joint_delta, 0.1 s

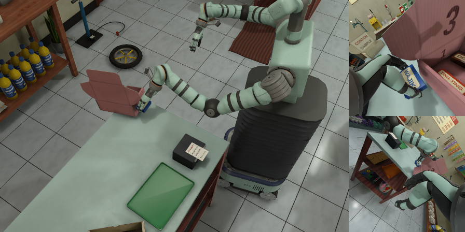R joints 54 46 -30 104 110 -88 3, 494 -102 969, 2 10 -100, 26 96 10, 44, tips 13 11 105, 18 67 105, 3 67 106. L joints 54 17 -2 72 25 -124 131, 649 315 907, 27 -4 -96, -16 -99 0, 64, tips 13 2 105, 18 -75 105, 3 -75 105. Torso joints 237. Base. Camera 218 1237 2180, 17 -57 -80, -95 -30 2

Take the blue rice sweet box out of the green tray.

R500500500501500500500499t500500500i500501500m500500500 L499513458409466620506485t500489501i500507500m500505500 B500500500
